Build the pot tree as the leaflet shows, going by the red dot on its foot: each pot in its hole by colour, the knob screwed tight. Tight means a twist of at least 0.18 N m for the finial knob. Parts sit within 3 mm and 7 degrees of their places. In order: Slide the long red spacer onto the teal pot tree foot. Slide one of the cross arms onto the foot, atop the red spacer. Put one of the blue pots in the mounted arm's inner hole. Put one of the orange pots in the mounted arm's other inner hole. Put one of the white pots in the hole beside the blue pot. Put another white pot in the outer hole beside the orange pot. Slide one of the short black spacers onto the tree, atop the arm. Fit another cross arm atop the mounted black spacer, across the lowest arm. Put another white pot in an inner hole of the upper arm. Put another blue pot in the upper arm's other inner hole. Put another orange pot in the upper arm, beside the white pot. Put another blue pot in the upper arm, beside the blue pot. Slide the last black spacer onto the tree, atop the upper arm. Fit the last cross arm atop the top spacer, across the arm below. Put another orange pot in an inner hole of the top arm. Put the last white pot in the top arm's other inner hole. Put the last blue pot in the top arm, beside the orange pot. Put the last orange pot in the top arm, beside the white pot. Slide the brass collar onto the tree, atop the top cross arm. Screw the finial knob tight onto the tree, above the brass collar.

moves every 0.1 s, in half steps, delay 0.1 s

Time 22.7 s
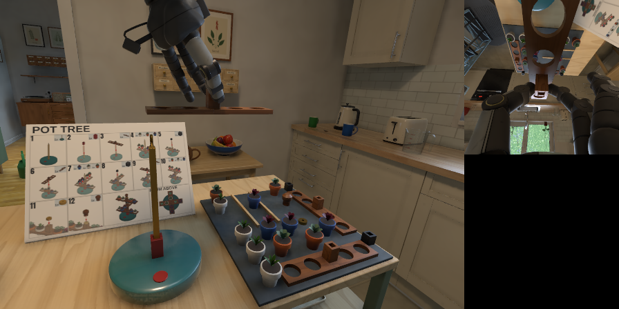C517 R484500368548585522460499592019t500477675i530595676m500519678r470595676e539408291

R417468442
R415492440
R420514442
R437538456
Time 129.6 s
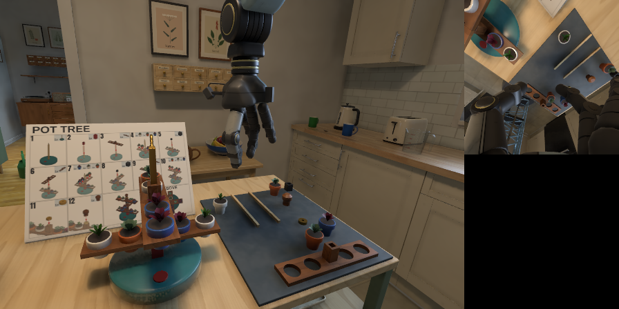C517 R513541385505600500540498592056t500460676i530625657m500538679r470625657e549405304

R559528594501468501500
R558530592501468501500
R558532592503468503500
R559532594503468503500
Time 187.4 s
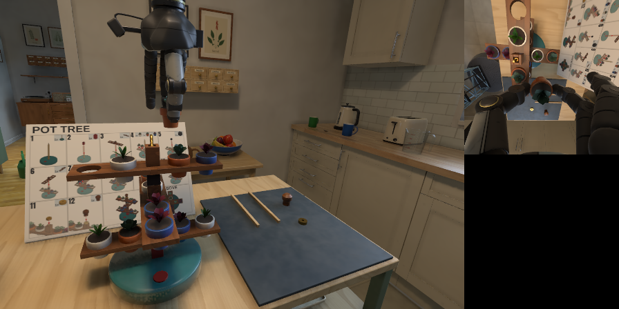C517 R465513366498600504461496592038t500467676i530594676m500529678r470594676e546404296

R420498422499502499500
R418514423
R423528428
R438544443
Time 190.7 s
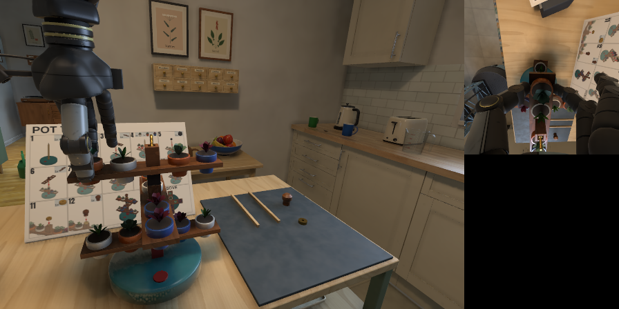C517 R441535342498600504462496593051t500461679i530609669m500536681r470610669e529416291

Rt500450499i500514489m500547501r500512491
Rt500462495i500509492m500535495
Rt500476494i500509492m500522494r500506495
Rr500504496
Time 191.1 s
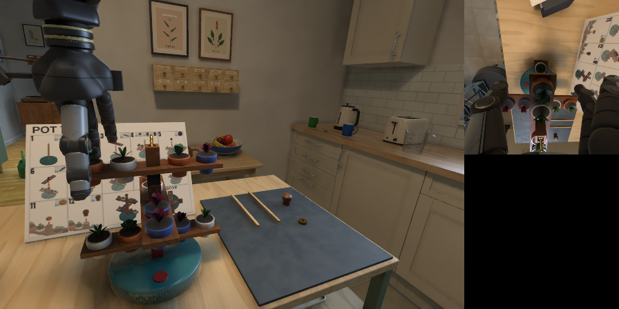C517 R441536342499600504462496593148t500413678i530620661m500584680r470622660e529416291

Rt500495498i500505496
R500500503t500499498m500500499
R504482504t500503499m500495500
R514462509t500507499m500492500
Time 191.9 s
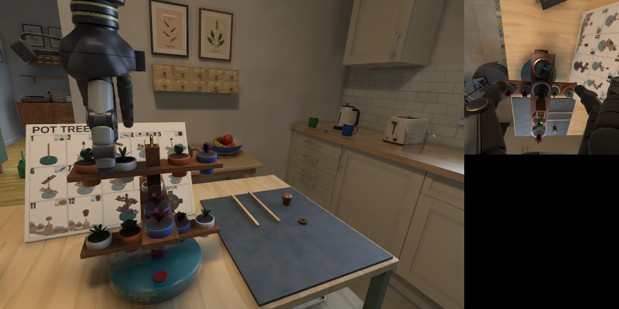C517 R456526348498600504461495592127t500423676i530625657m500573679r470620661e540407291

R585498540499492499500t500506499m500490499
R585506543500488497500t500506500m500490500
R585512543500488497500t500507500m500490500
R585516543499486499500t500508500m500489500
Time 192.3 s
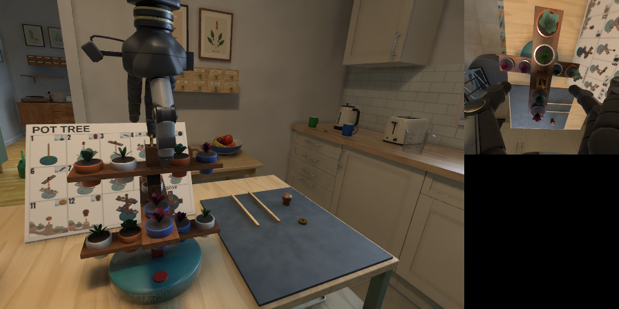C517 R474527356498600504454496589108t500430676i530625657m500561678r470620661e550401294

R583522544499486499500t500509500m500488500
R582526546499486499500t500509500m500488500
R579530546500486500500t500509500m500488496
R579532546500486500500t500509500m500488491
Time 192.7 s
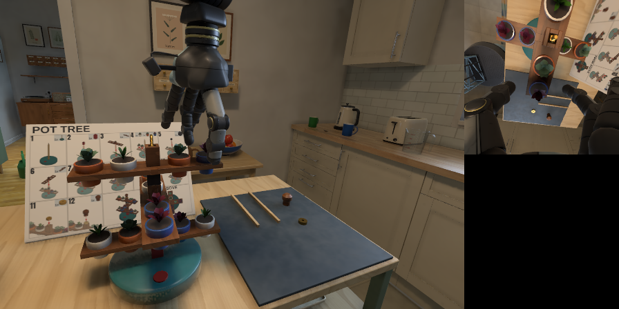C517 R490531364498600503445496584087t500438676i530625657m500548677r470620661e558398298

R579534546500488497500t500509500m500489486
R578538547500488497500t500509500m500490486
R576542546499486499500t500509499m500491491
R575544544500486500500t500510494m500496496
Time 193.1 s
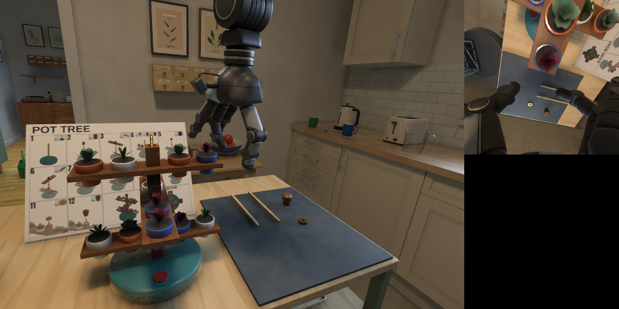C517 R506538373498600502437497578062t500448676i530625657m500534661r470620661e563398305

R575544544500486500500t500511489m500497499
R573548543500486500500t500511485
R572550544500488500500t500510487e525496517
R572552541500488497500t500508493m500498499e523500520
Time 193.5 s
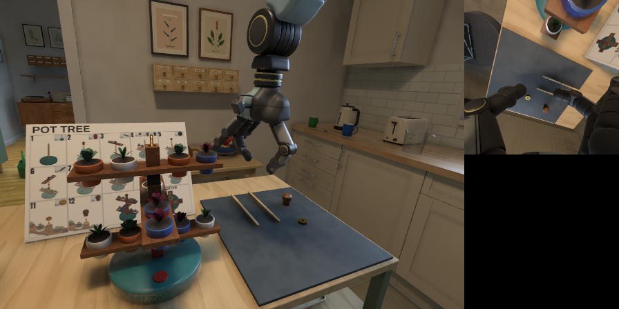C517 R522548382497600502430497571045t500463662i530625657m500531660r470620661e567400312

R569556541500486497500t500499504i500497503m500495498r500502498e527502527
R568558540500486500500t500495505i500499500m500499500r500504496
R569560539500486500500t500499498i500500499
R565562537500486500500t500504495i500502498m500502501
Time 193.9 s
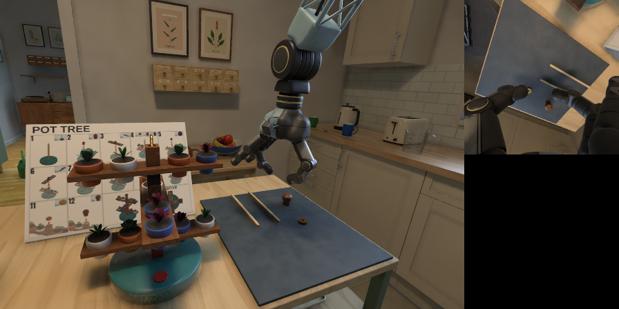C517 R537559389498600501423497563043t500462662i530623658m500529660r470619662e570404323

R562566534500488500500
R562568534500488500500t500499499
R561570533501490499500t500502500r500503497
R556572531501492499500t500502500
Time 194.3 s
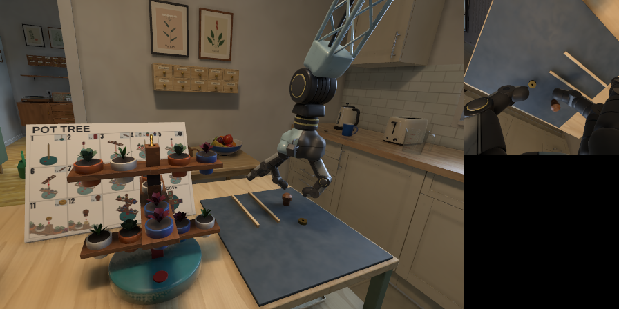C517 R551573396498600501417498556041t500465658i530625656m500530660r470619662e574411335

R544570524r500503497
R532562519r500503497
R517550511r500503497
R506538506
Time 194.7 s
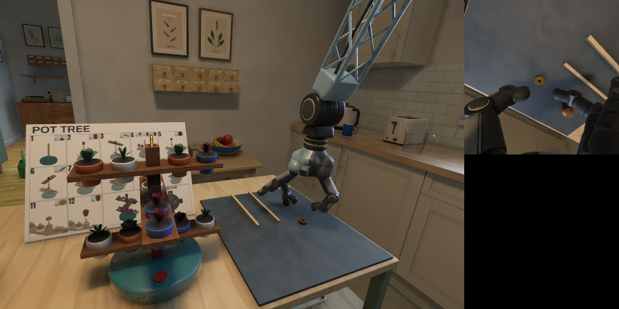C517 R558585399498600501416498555039t500467658i530625656m500530660r470616664e576419345

R501526504r500505496
R500516503
hold
Rr500505496
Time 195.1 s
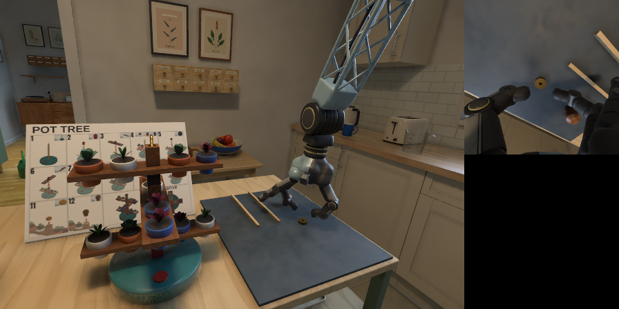C517 R558589400498600501416498555039t500467658i530625656m500530660r470620661e576421347

R499504501r500505496
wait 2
Rr500502498
R497506503
R499520501499498501500
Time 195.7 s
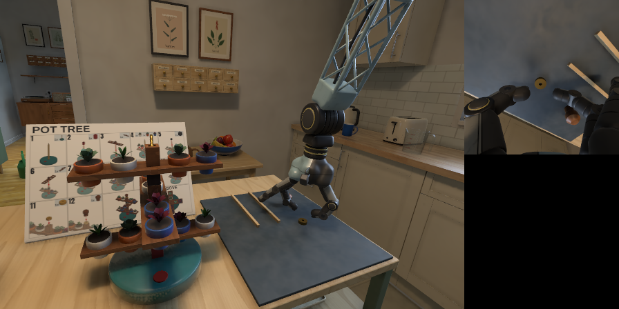C517 R558589400498600501416498555039t500467658i530625656m500530660r470623659e576421347

R499534501
R500532503
R499522501
R499514501
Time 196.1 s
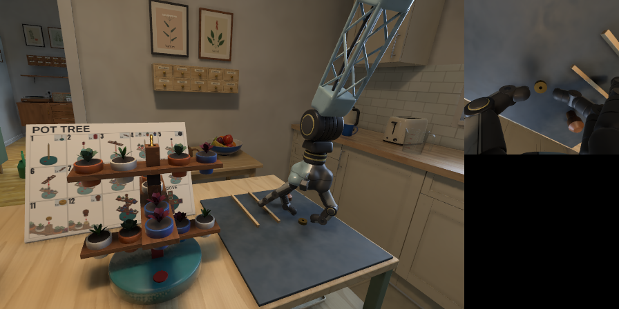C517 R558594400498600501416498554039t500468658i530625656m500530660r470623659e576425350

R499514501
R497514503
R499512501
R499508501
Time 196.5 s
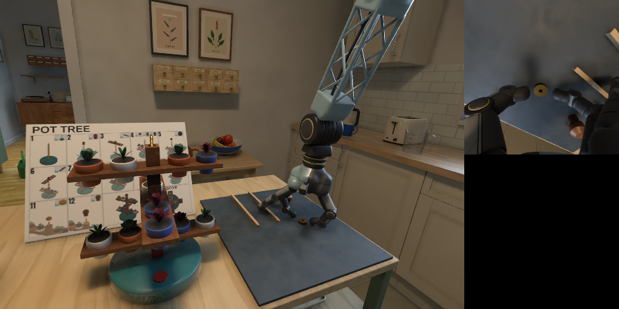C517 R558596400497600501416497554039t500468658i530625656m500530660r470623659e576426351

hold
hold
R499504501t500502500m500498500r500502498
R499506501t500505500m500495500
R499506501500498500500t500505500
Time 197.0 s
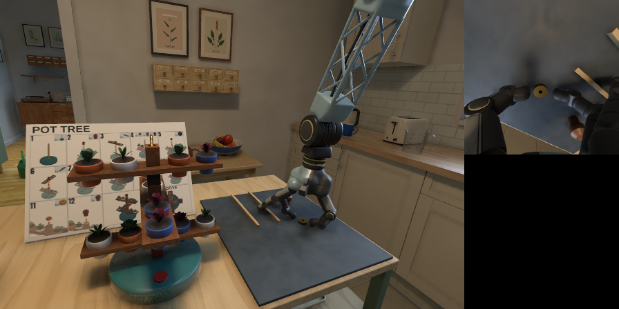C517 R558597400497600501416497554036t500469658i530625656m500528660r470622659e576426352

Rt500504500m500495500
Rt500503500m500495500
R499504501500502500500t500503500m500495500
R499504501500500500500t500503500m500495500
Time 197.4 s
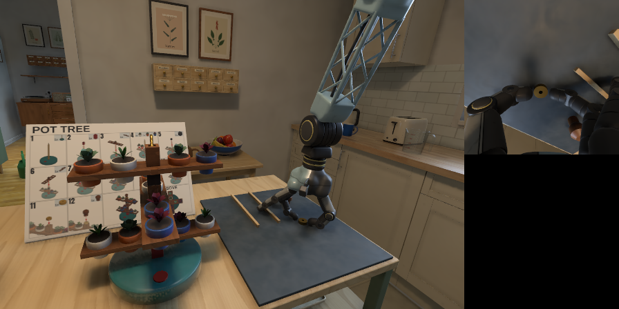C517 R558597399498600501416497554026t500473658i530625656m500522660r470622659e576426351

Rt500504500m500495500
Rt500504500m500495500
R499504504500502500500t500499500m500499500
R499502504500500500500t500501499i500498502m500497498r500501499
Rt500502498i500493506m500495497r500497502
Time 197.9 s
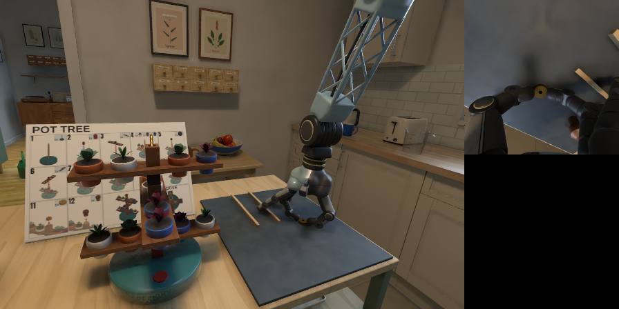C517 R558596400498600501416497554021t500475658i530625656m500519661r470622659e576426351

R499498501i500493506r500494505
R499494501500502500500t500504498i500492506m500495498r500494505
R499490501500500500500i500492506m500496499r500496503
R499488501t500503499i500492506r500497502
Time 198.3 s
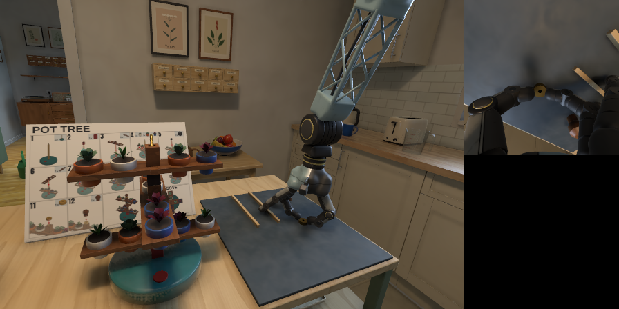C517 R558595400497600501416497554017t500476657i530617663m500516659r470614666e576425350

R497482503t500503499i500492505m500496499
R496474501500502500500i500492505r500498501
R484458496t500504499i500492505m500495498r500497502
R470442487i500492505r500496503
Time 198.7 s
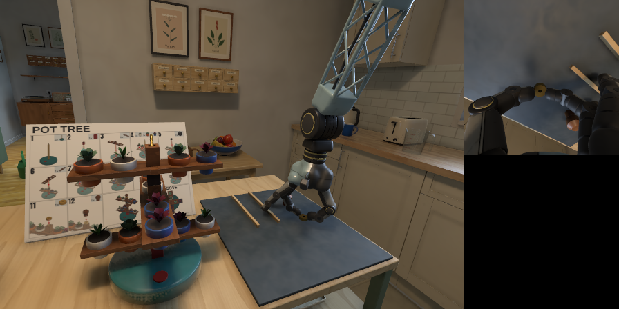C517 R558590399497600501416497554017t500476658i530607670m500516660r470611668e576421347

R449430477i500494503r500496503
R435426469r500498501
R427426466499498499500r500502498
R425426464r500502498
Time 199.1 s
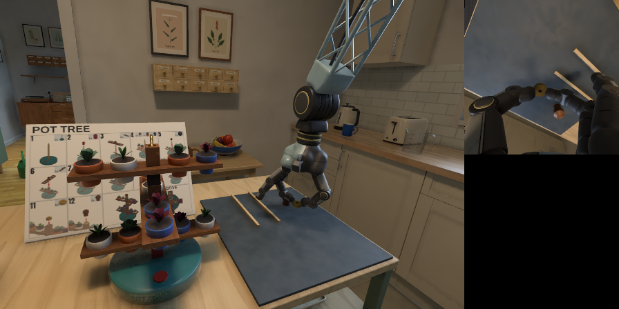C517 R547575394497600501416497554016t500477658i530600674m500516660r470607671e573411334

R424426466499498499500r500498501
R424426466499496499500r500495503e492452418
R425426464
R425426464499498499500
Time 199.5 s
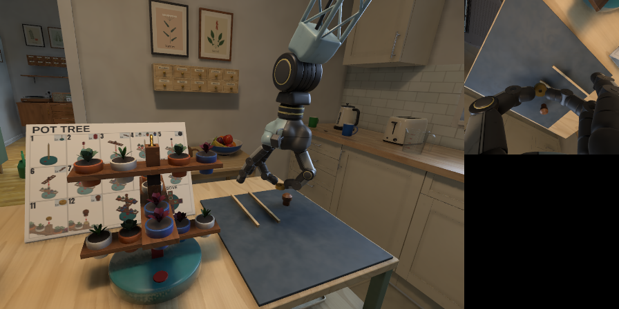C517 R529556385498600501415498552016t500477658i530600674m500516660r470605672e568403320

R427426466499498499500r500497501
R425426467497496497500
R424426466
R424426466497498500500r500498501
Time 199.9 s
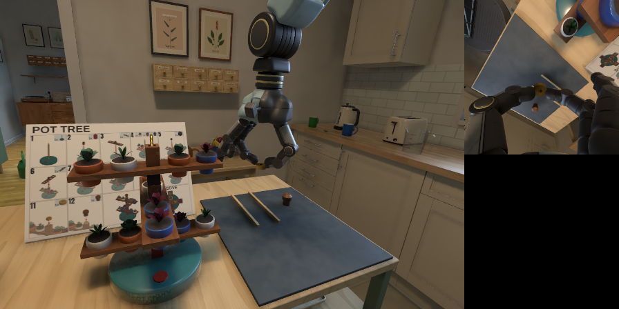C517 R514540378499600501414499550016t500477658i530600674m500516660r470601673e567399310

R425426464497498500500
R422430464499496499500
R418434463
R417436461
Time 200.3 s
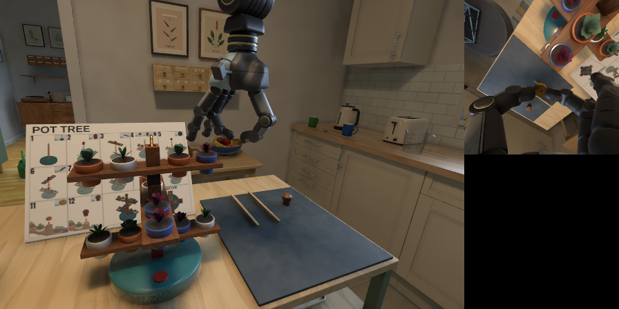C517 R498524370500600500413500549016t500477658i530600674m500516660r470600674e566396303

R415444460499498499500
R410454457499496499500
R403468456
R403480456
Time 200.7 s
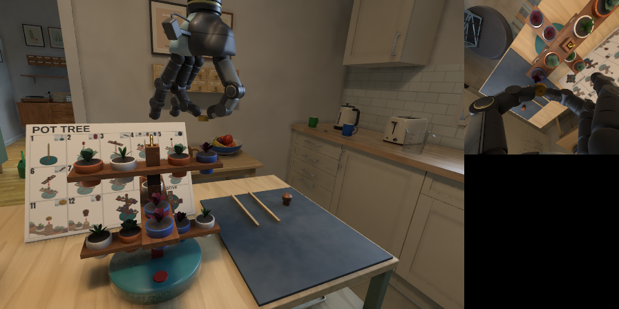C517 R479514360501600500412501547016t500477658i530600674m500516660r470600674e560398299

R414502461
R429522469499498501500
R456534481
R480536494
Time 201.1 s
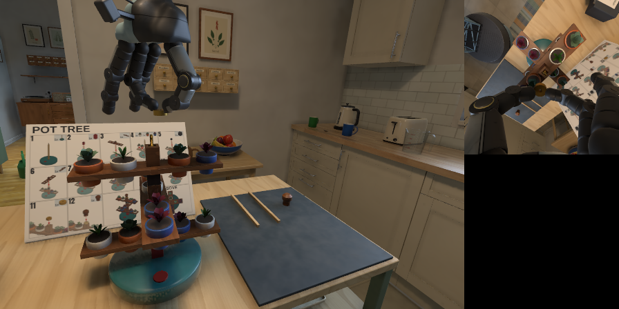C517 R465515353501600499411501546016t500477658i530600674m500516660r470600674e552402299

R494528500
R497518503
R499510501
R500506503
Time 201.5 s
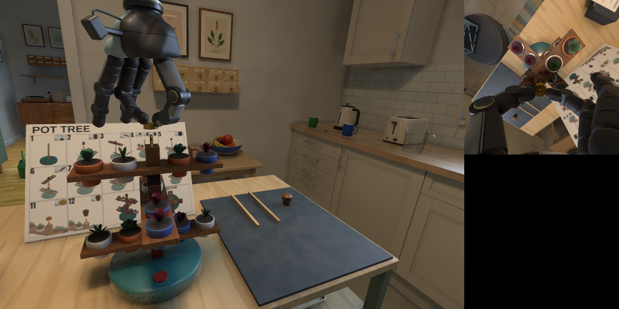C517 R464520353500600499411501546016t500477658i530600674m500516660r470600674e550403300

hold
hold
hold
R499506504501500501500
R499510504504500504500
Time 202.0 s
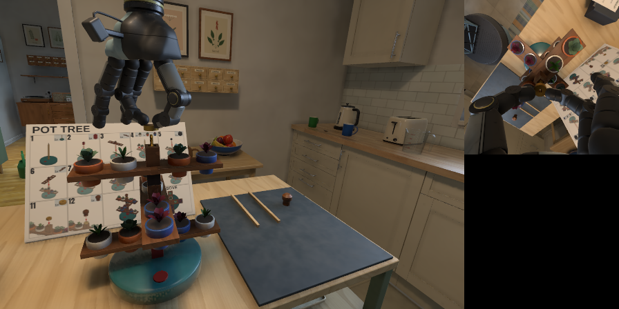C517 R464520353500600499411500546016t500477658i530600674m500516660r470600674e550403300

R500512503504500504500
R500512503
R499512501
R497514503
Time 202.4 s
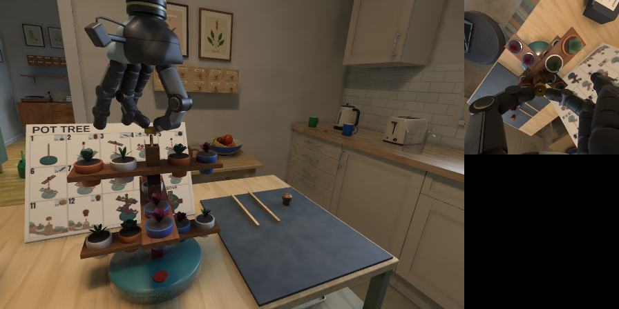C517 R465522353498600502411497546016t500477658i530600674m500516660r470600674e551403299

R499514501
R500516503
R499516504
R499514504
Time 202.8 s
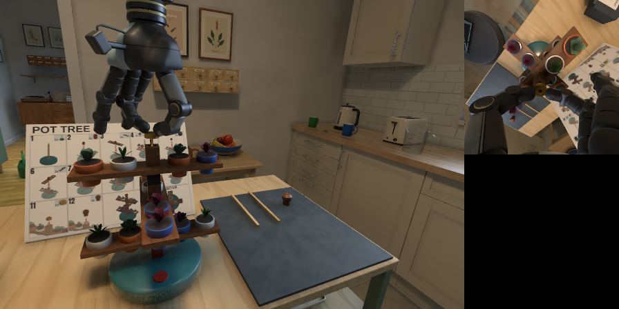C517 R464524353498600502411497546016t500477658i530600674m500517660r470600674e550403300

R500514503
R500514503
R499516504
R499500504
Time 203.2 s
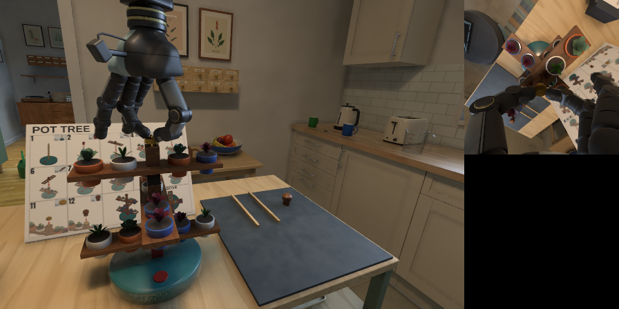C517 R464527353498600502411497546016t500477658i530600674m500517660r470600674e549404300

hold
hold
hold
hold
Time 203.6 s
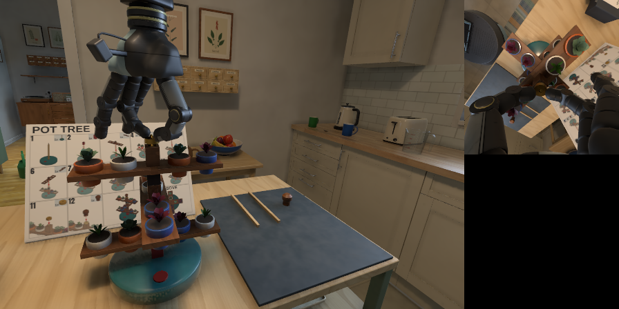C517 R465526353498600502411497546016t500477658i530600674m500517660r470600674e550404300

hold
Rt500502500i500501500m500496499r500501500
Rt500492510i500506497m500508510r500506497
Rt500468521i500514492m500536521r500515491
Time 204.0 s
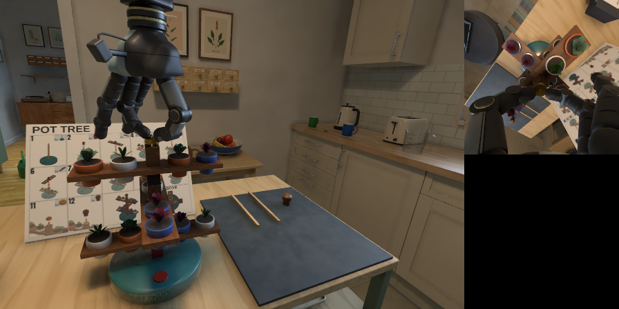C517 R465526353498600502411497546023t500474663i530603672m500520666r470603672e550404300

Rt500440519i500516489m500563518r500516489
Rt500443510i500516489m500562507r500516489
Rt500460499i500513490r500513490
Rt500480495m500518496
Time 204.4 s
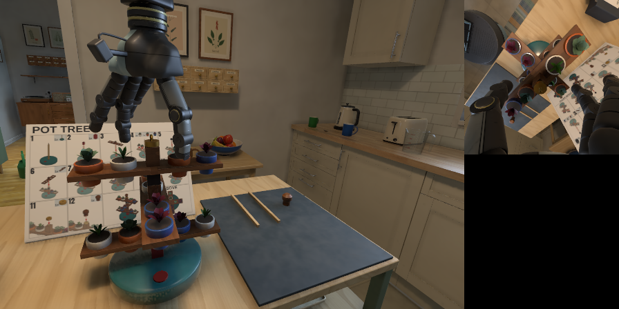C517 R465526353498600502411497546149t500414678i530623659m500586679r470623659e550404300

Rt500490496r500503497
Rt500495498m500503499
R500494503t500499499m500498500
R503474506t500504500m500494500
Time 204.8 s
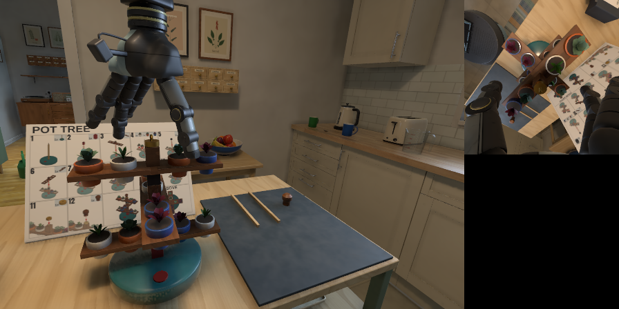C517 R465526353498600502411497546152t500409676i530624657m500589678r470622660e550404300

R517460517t500508500m500491500
R541462538500498500500t500510500m500490500
R562478557500496500500t500510499m500490499
R570494565499490499500t500509499m500489499
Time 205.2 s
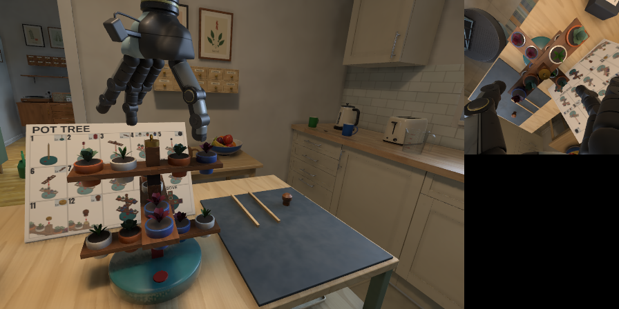C517 R474518361497600502410497544131t500421676i530625657m500575678r470621660e557400300

R570506565499482499500t500507500m500489500
R570518565500476497500t500506500m500490500
R572526564501472499500t500507500m500489500
R569532561500470500500t500507500m500489500
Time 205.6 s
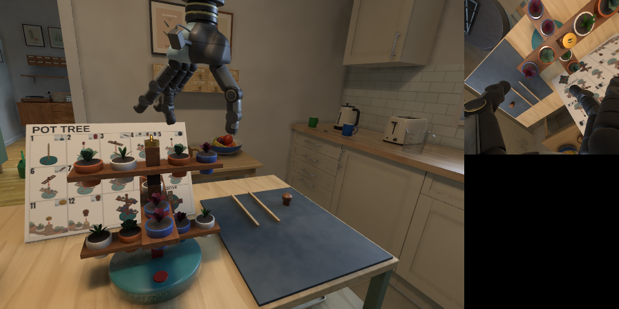C517 R488520373498600501405497530113t500428676i530625657m500564678r470621660e563399306

R566538561499470499500t500508500m500488500
R563544561500470497500t500508499m500489500
R565548560500470497500t500509500m500488500
R565548557499470499500t500509500m500488500
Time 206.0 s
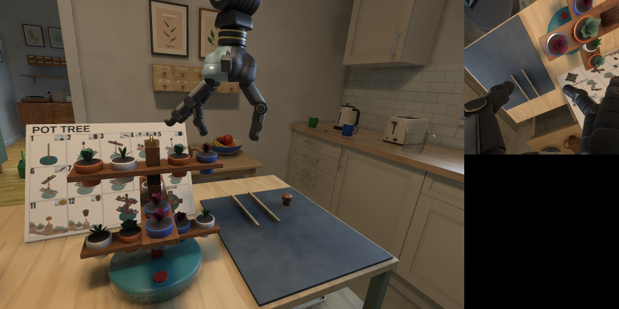C517 R502529385498600500400498508090t500436676i530625657m500550678r470621660e568401314

R563548558500472500500t500509500m500488500
R562552557501472499500t500510500m500495500
R561554555501470499500t500510500m500495500
R561554555500470500500t500509500m500496500
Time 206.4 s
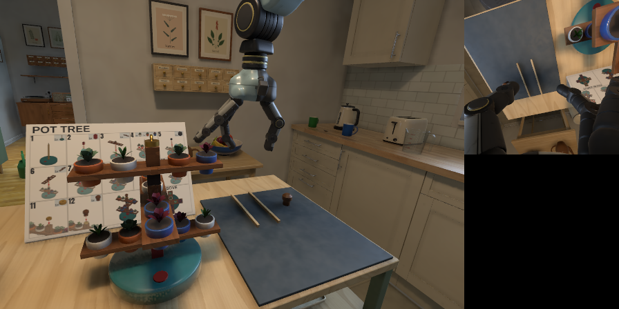C517 R516539396499600500401499486071t500447676i530625657m500540678r470621660e572404324

R562554557500470500500t500510500
R562556557501470499500t500511500
R561556555501472499500t500501500m500497500
R561556555501472499500t500503499i500497502m500492498r500501499
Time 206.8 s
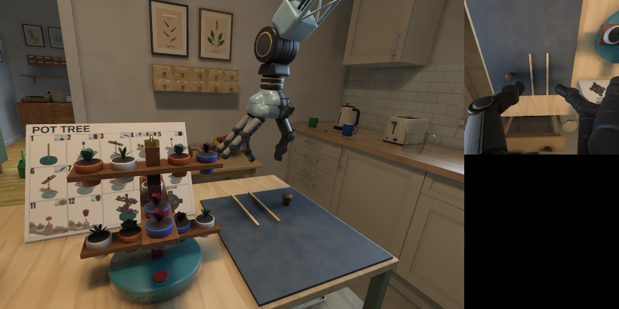C517 R529550407499600500407499464057t500456676i530625657m500537678r470621660e577410335

R563556555499470499500t500502500i500500499m500499500r500504497
R561556555500470500500t500505500i500501499m500502500
R559558554501474499500t500501500m500504501
R558560553501480499500t500503500
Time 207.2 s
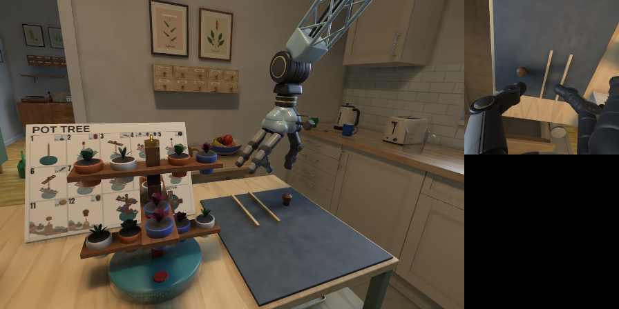C517 R542561418500600499416499445053t500459676i530625657m500535678r470624658e583417346

R552560550501486499500
R542560540
R528556526t500502500e513510513
R513546513501500501500e507502504
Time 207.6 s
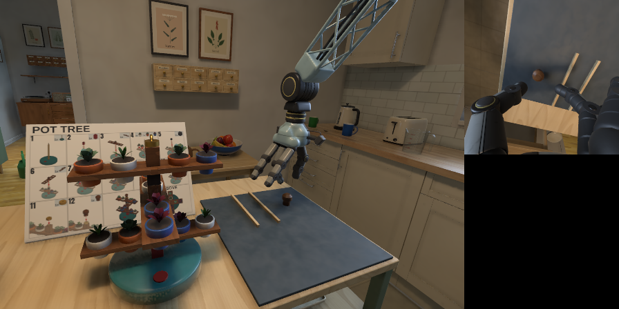C517 R552573426500600499420500440052t500460676i530625657m500536678r470625657e587425354

R503534508
R501524504
R500514503
hold
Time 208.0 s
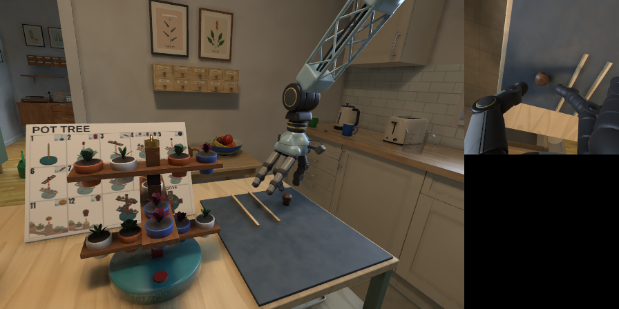C517 R552578426500600499420499440052t500461676i530625657m500536678r470625657e586428356

R499504501
hold
hold
R496526501t500503500m500497500
R496548501499498499500t500505500m500495500
